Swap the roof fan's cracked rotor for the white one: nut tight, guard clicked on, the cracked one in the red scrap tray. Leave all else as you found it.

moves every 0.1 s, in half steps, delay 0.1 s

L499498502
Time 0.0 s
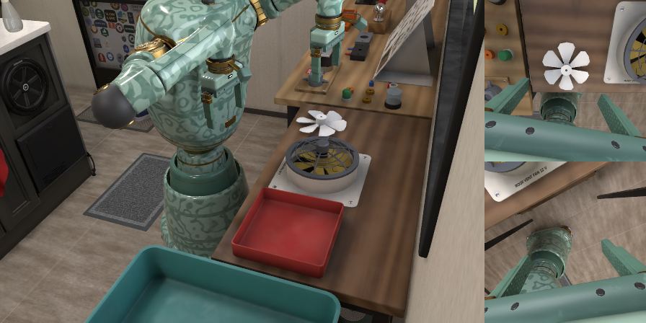C535 R480641497499600500443500418110e427604452 L550634538500600500443500418110e568582608

B500497501
R499498502 B501491503
B503481506
L497500496 B505472510
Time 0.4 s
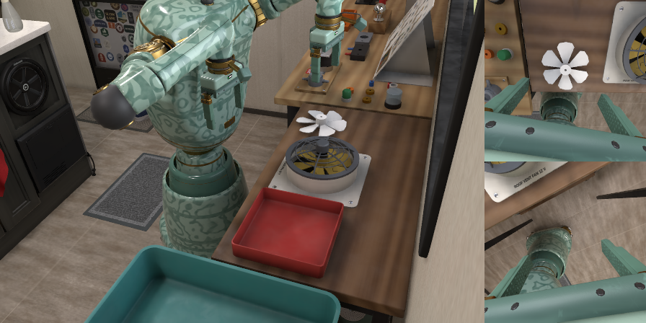C535 R479641496499600500443500418110e427604451 L549634537500600500443500418110e567582607

B506463513
B507456515
B508449518
B509444520
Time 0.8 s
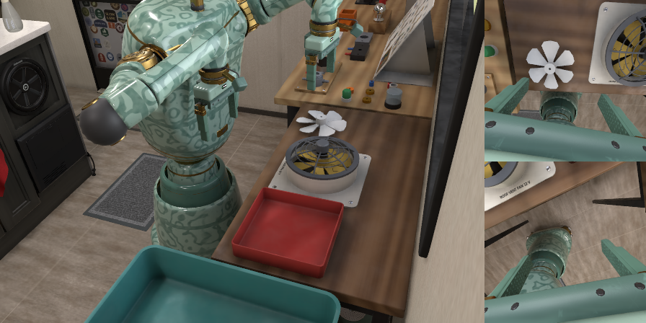C535 R476641482499600500447500415110e426604436 L544634526500600500447500415110e560582597

B510440521
B510437521
B510436522
R498500499 B510437522
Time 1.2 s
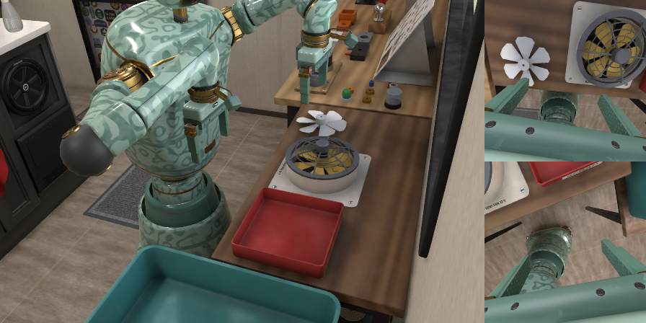C535 R472641460499600500452500412110e425604412 L537634508500600500452500412110e549582581

B510439521
B509442520
B508447518
B507454516
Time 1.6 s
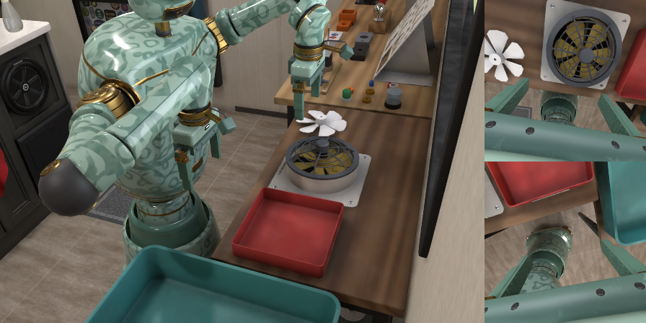C535 R469641438499600500458500409110e425604387 L531634490500600501458501409110e538582563

B507461513
B505469511
B503477508
B502487505
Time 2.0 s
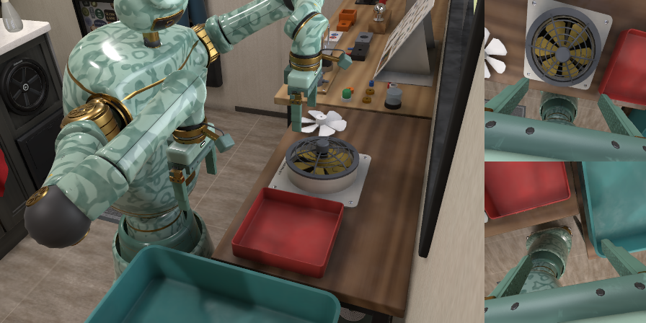C535 R468641424499600500461500408110e426604370 L529634479500600501461501408110e532582551

hold
hold
hold
hold
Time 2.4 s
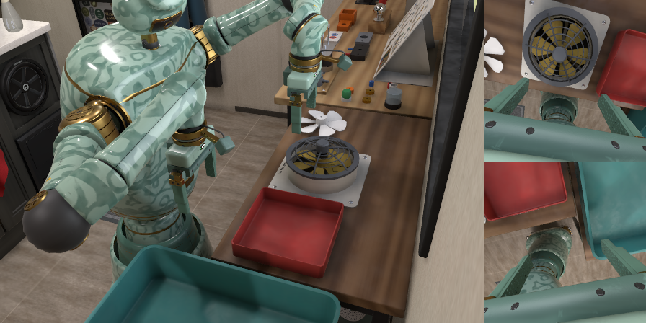C535 R469641423499600500462500408110e426604367 L528634478500600500462500408110e531582549

hold
hold
hold
R515500514500500500460 L506500519500506500460
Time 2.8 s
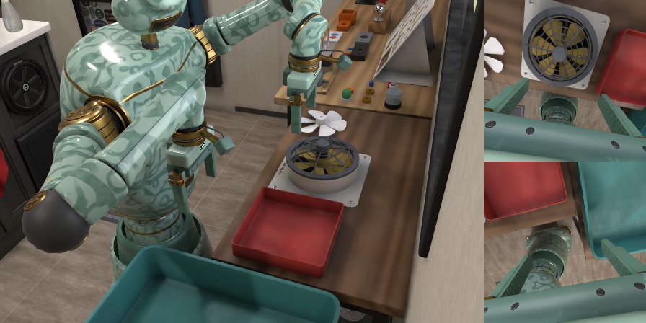C535 R468641423499600500462500408110e426604367 L528634478500600500462500408110e531582549

R536500531499500497460 L515502541498514499460
R560500550499502497460 L527506567498522499460
R575500561 L532506585500528500474
R579502566 L534506590500530500500
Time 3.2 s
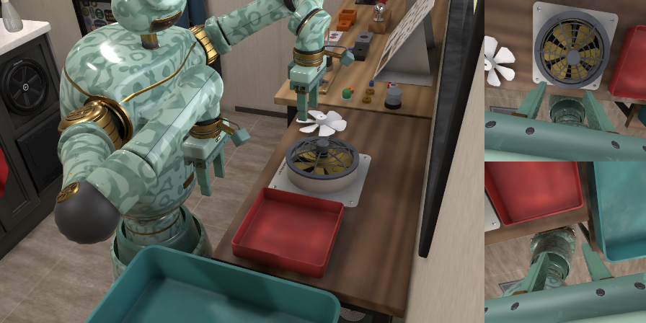C535 R478641430500600500461500408052e437603370 L532635488500600500451500413045e532584558

R581502567500502500500 L535506591500532500500
R581502567 L535506593502532501500
R581502567501502498500 L535506593502530501500
R581500567 L534506590500530500500
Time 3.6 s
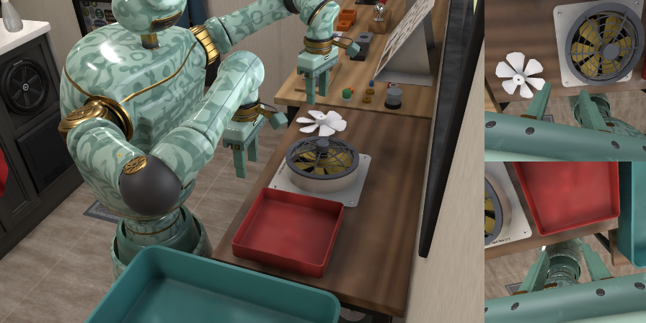C535 R495642444499600499460499408052e459601381 L540636508500600499432499427044e532591576

R581500567501502498500 L534506590501532498500
R583500567e566500575 L535508591503532499500
R584502566 L535508591502530501500
R582502565501502498500 L535506591500530500500
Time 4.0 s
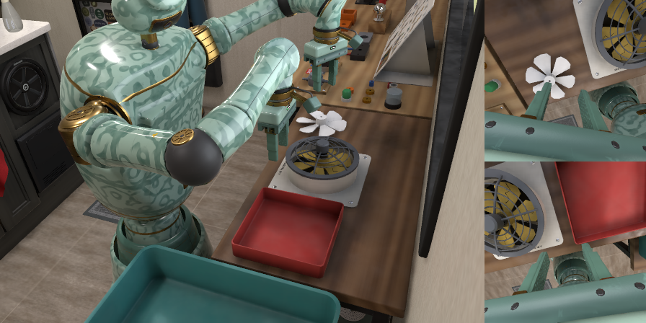C535 R513643458499600499459499409052e474600396 L548638527500600500417500445044e527598592

R582500565 L533506587501530498500
R581500567 L526504570501524498500
R578502563501502498500 L519502552502518501500
R565502550 L509500527
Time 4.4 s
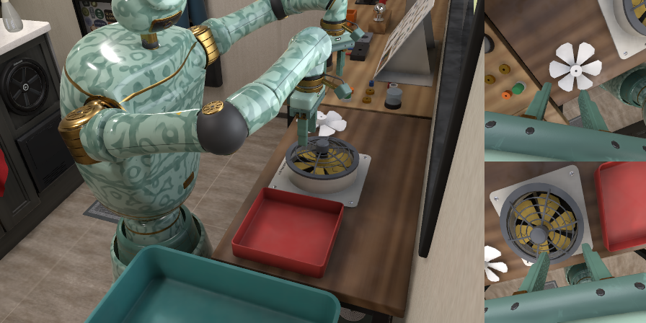C535 R531643472499600499458499409052e485598415 L554639544500600499408499462044e521604604

R547500536 L503500508501502498500
R524498519
hold
hold
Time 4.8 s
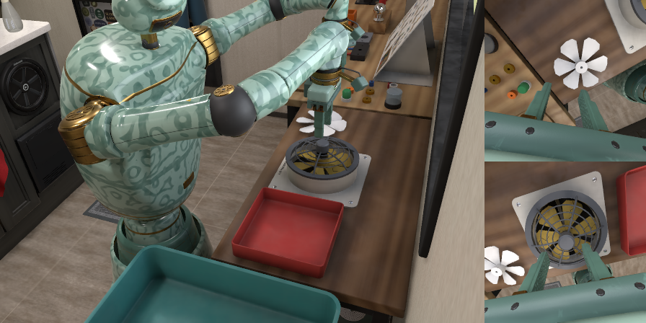C535 R539644478499600500457499410052e489598428 L555640546500600500407500464044e520605605

hold
R500498500
hold
hold
L498498499
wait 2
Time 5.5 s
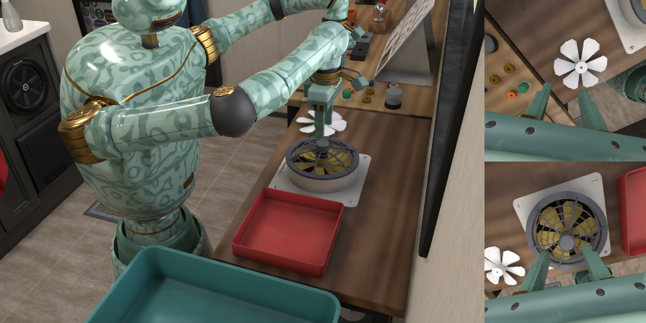C535 R539644478500600500457500410052e489598428 L555640546500600500407500464044e520605605

R499514497 L497498501500544500500
R500530496 L497498501500588500500
R500544496e505536489 L498500499500608500500e508526493
R499548497 L500500500500612500500
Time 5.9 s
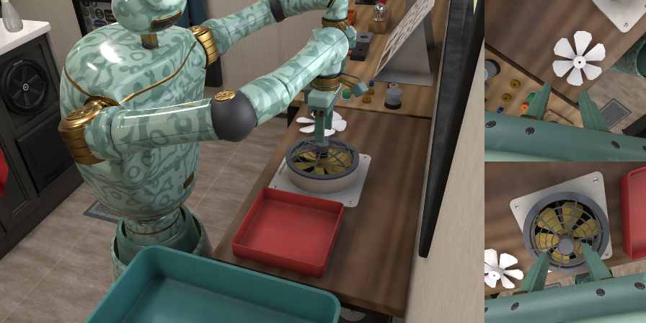C535 R540648478500600500457500410052e489600427 L555639546500600500400500505044e520606605

R498538499 L500500500501612498500e504508495
R498524499 L500498500501612498500e501498498
L497498501501612498500e500498500
R498504499501500498460 L497500501500612500500e500500500
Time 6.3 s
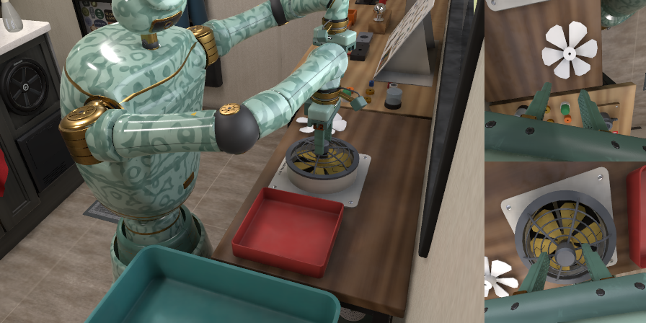C535 R539655477500600500457500410052e490606426 L555639546500600500437500577044e521609604

R500500500500500500460 L500498500500612500500e500496500
R500498500500500500468 L498498499498612499500
R498492499 L498498499498610499500e500504500
R498486499 L499500502501600498500e496494503
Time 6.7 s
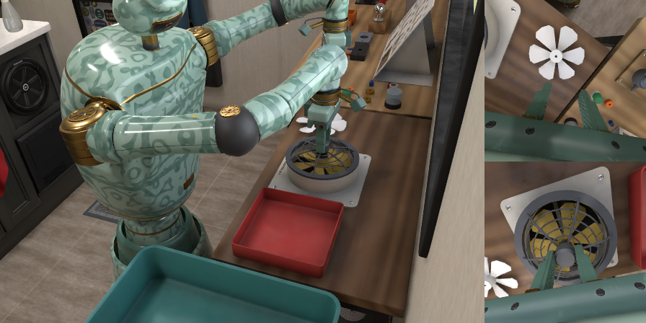C535 R539656477500600500458500409031e490607425 L555640546500600500514500599044e521609604

R498474499 L497498501501562498500
R498462499 L497498501500524500500
R497460501
R499460502 L500500500
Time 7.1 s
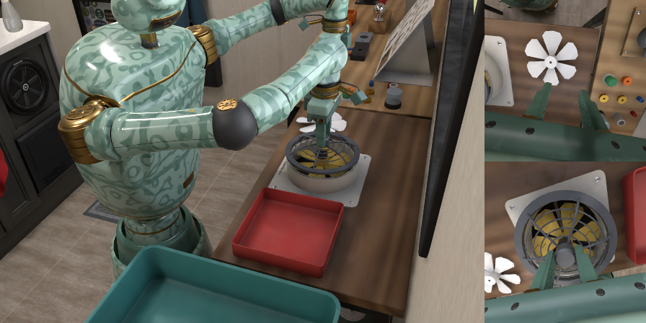C535 R539650477500600500457500410031e489603426 L555639546500600500551500586044e521608604

R499462502
R497470501
R497484501
hold
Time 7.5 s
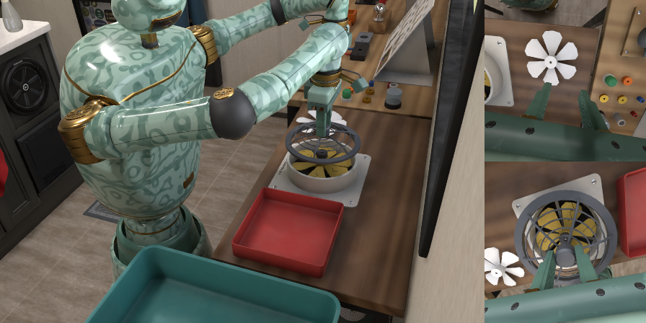C535 R539644477500600500457500410031e489598427 L555639546500600500550500586044e521608604

hold
R486498482500504500500 L495500484498506499497
R470496461500508500500 L492504467498516499497
R456496436500514500500e478508422 L486508446500526500500
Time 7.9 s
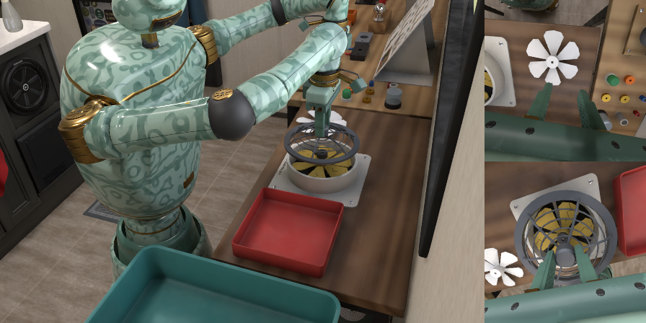C535 R538643475500600500456500410031e488598425 L555640544500600500553500585041e521609604

R446496420500516500500e467512408 L483510434500534500500
R438498414499518502500 L482510429500538500500
R436496413499518502500 L481510430500538500500
R436498413499518502500 L481512430500538500500
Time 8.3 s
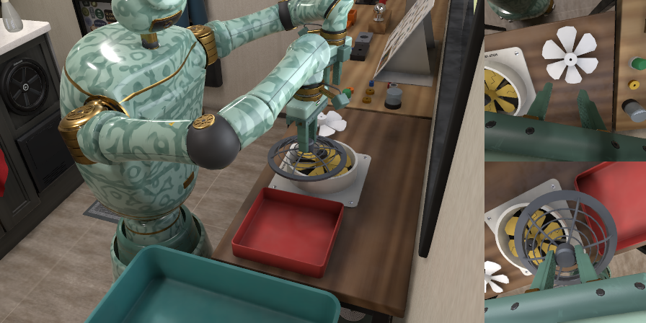C535 R526643459501600500445500416031e481600407 L551642530500600500573500569041e527610596

R438496414501520503500 L483512429498536499500
R438496414501520503500 L483512429498536499500
R436496413499518502500e427510426 L481510430500538500500
R436496413499518502500e425512434 L482510429500538500500
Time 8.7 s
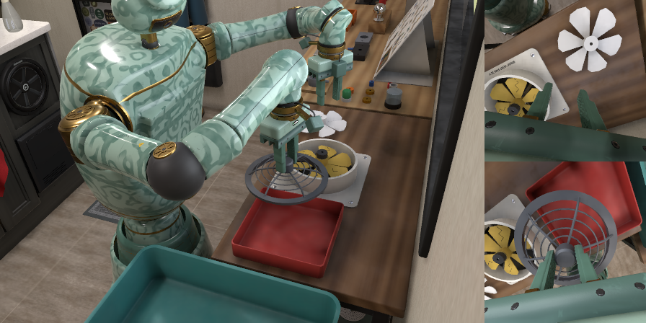C535 R513643440500600500434501425031e468601389 L548645515500600500589500546041e533612584

R436498413499518502500 L483510429498536499500e517506437
R438496414499518502500 L483512429498536499500e514500440
R438496414500518500500 L481512430498538499500
R438496414500518500500 L481512430500538500500
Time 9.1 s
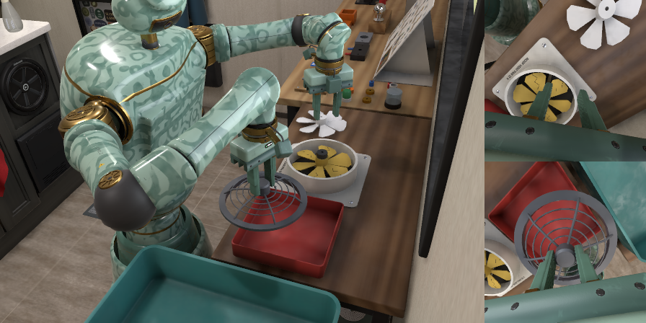C535 R499642422500600500425500434031e450603376 L544647500500600500598500520041e537613570

R436496413499518502500 L483510429500536500500
R436496413499520502500 L483510429498536499500
R438496414499520502500 L482510433498536499500
R438496414499518502500 L484510446498530499500
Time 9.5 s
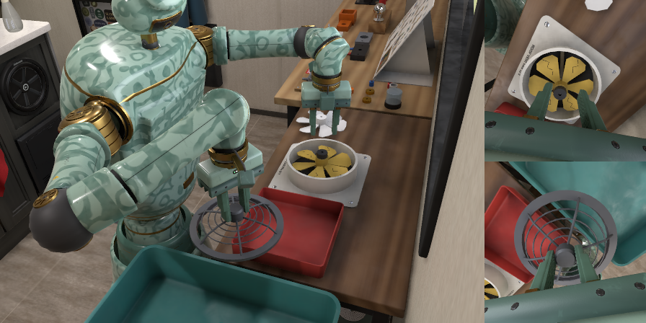C535 R486642404500600500416500445031e429605368 L541650484499600500600501492041e539617554

R439496412497518501500 L490506462498520499500e497498465
R438496414498518499500 L496502480500510500500
R439496416500518500500 L498498495
R449498431499514502500
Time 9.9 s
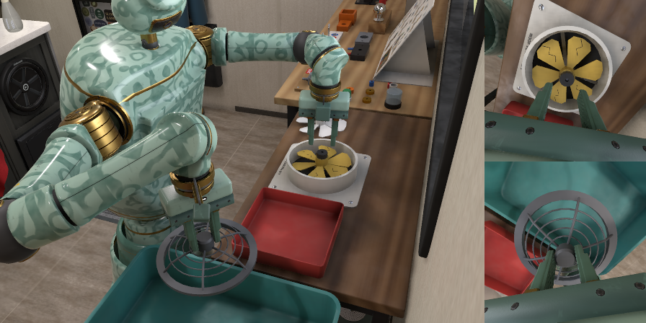C535 R473641386501600500410501457031e408607366 L539651477499600500598501479041e538617546

R464498451499510502500 L499500502498500499500
R481498475499506502500
R494498490
hold
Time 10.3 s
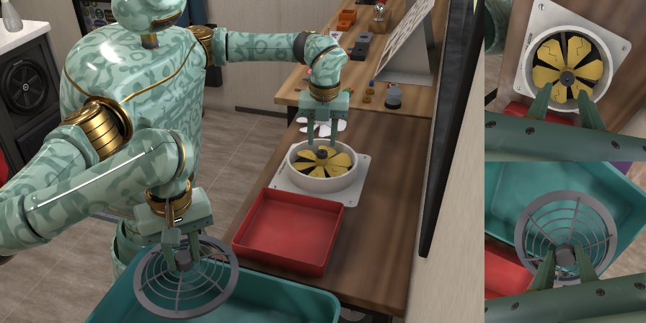C535 R466641377500600500407500463031e399610367 L539651477500600500598500479041e538618546

hold
hold
hold
R499496502
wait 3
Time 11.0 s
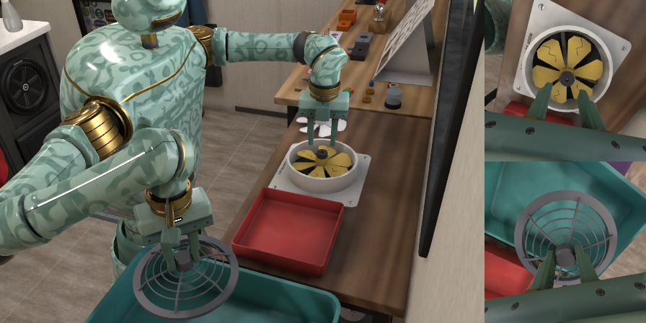C535 R466641377500600500407500463031e399610367 L539651477500600500598500479041e538618546

L500510504
L503524508
L504536511
L505540509
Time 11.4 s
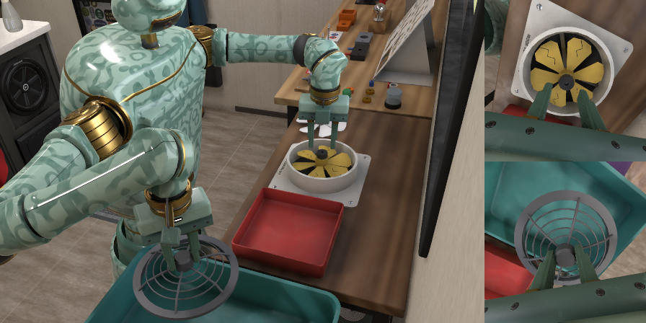C535 R466641377500600500407500463031e399610367 L540655478500600499598500479041e538620547

L502532505
L499520502
L497508501501500498500
hold
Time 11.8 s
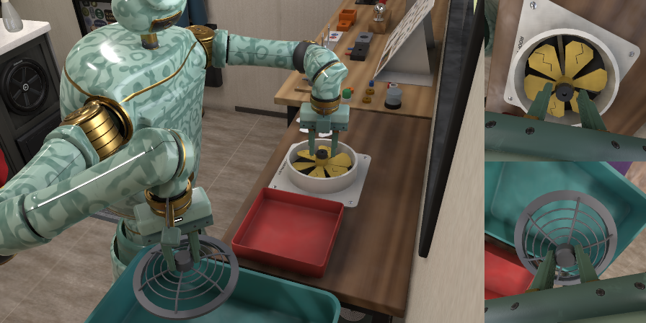C535 R466641377500600500407500463031e399610367 L540661479500600500598500479041e538625548

hold
hold
L500500500500500500460
hold
hold
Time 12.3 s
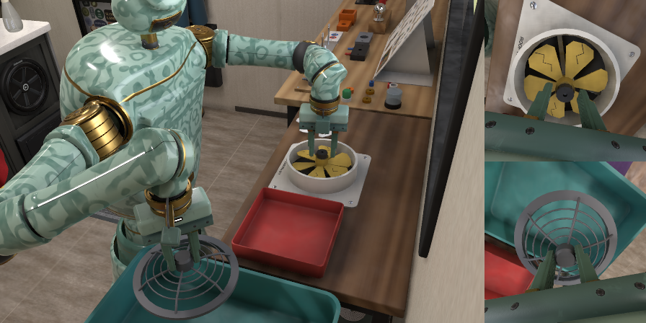C535 R466641377500600500407500463031e399610367 L540661479500600500598500479033e538625548

hold
L500498500500482500500
L500498500500450500500
L500498500500420500500
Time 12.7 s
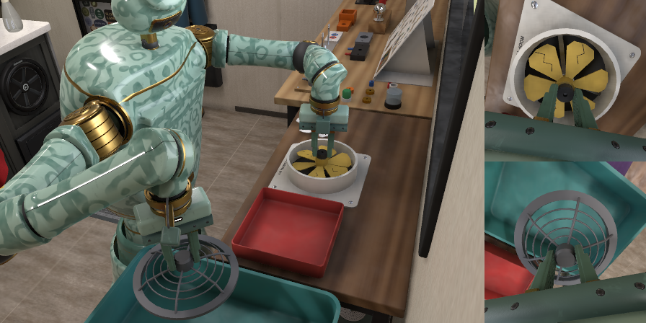C535 R466641377500600500407500463031e399610367 L540661479500600500599500484025e538625548

L499498502500400500500
L499498502502390501500
L499498502501388503500
L500498500499388502500
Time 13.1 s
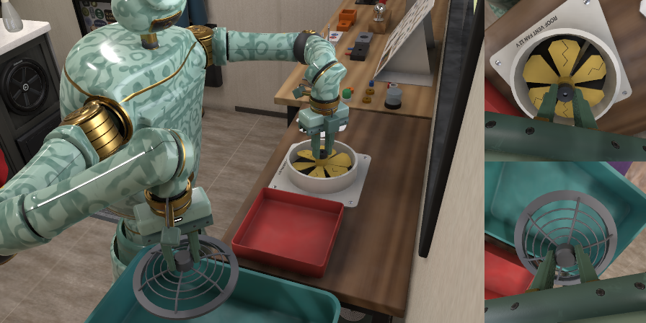C535 R466641377500600500407500463031e399610367 L540661479500600500587500550025e538618550

L502498501500388500500
L502498501500388500500
L502498501499388502500
L502498501499386502500
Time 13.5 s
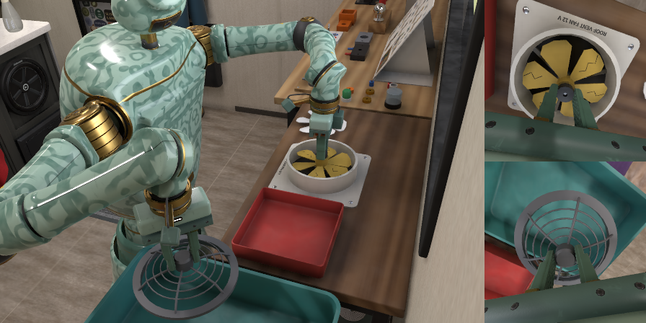C535 R466641377500600500407500463031e399610367 L540661479500600500521500598025e538609551

L502498501500386500500
L502498501500388500500
L502498501500388500500
L502498501500388500500
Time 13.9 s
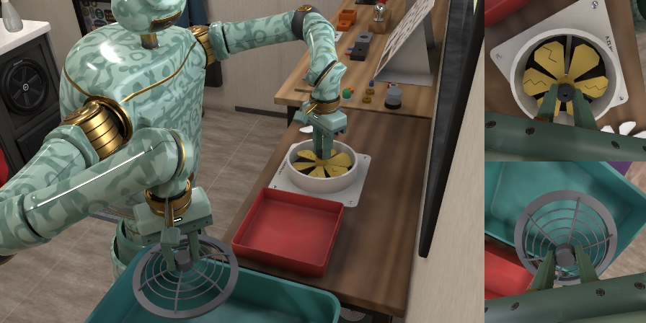C535 R466641377500600500407500463031e399610367 L540661479500600500442500581025e537601551

L502498501500388500500
L502498501500388500500
L502498501500388500500
L502498501500388500500
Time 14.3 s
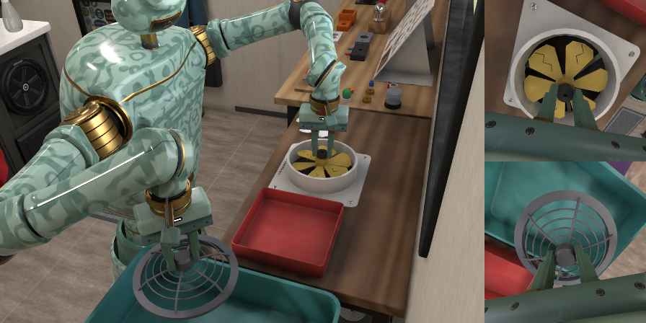C535 R466641377500600500407500463031e399610367 L540661479500600500401500511025e535593550

L502498501500388500500
L502498501499388502500
L502498501499388502500
L502498501500388500500e486472488
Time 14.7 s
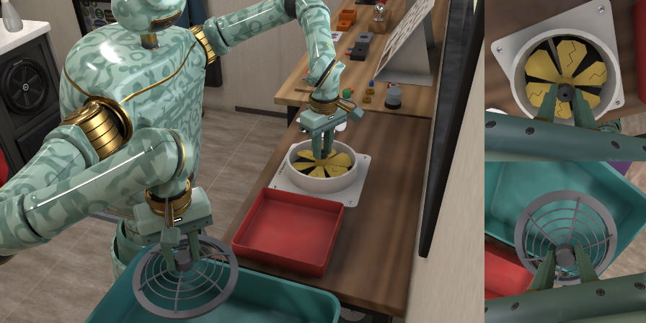C535 R466641377500600500407500463031e399610367 L540661479500600500425500434025e532585548

L502498501500388500500e490482493
L502498501499388502500e498496499
L502498501499388502500e499498502
L502498501500388500500e500500500
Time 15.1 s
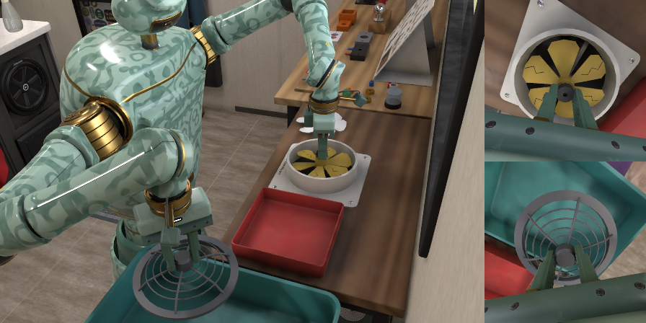C535 R466641376500600500407500463031e399610367 L540661479500600500498500400024e530581546

L502498501498388499500
L502498501498394499500
L504498502500408500500
L504498502501434498500
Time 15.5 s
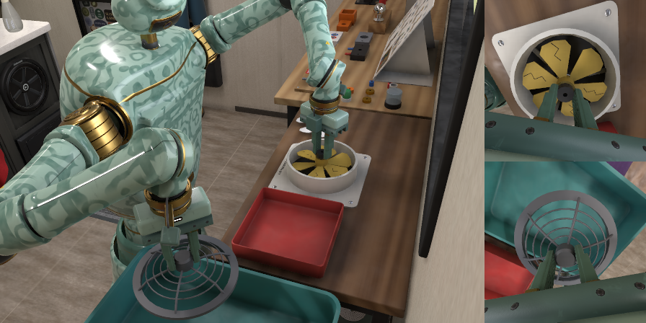C535 R466641377500600500407500463031e399610367 L540661479500600500572500430024e528578544

L504498502501470498500
hold
hold
L504498502501500498514
